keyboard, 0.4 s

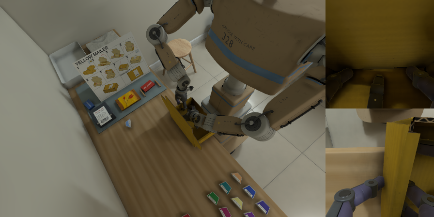R 5 924 506, -8 99 -15, 54 -8 -84, 3, tips 0 1 144, 0 20 144. L 20 933 480, -40 67 62, -84 0 -54, 80, tips 0 48 146, 0 -49 146. Base. Camera 950, -10 88 47, 99 11 0

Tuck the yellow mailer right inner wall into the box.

R> r1 x3 L> f3 x1
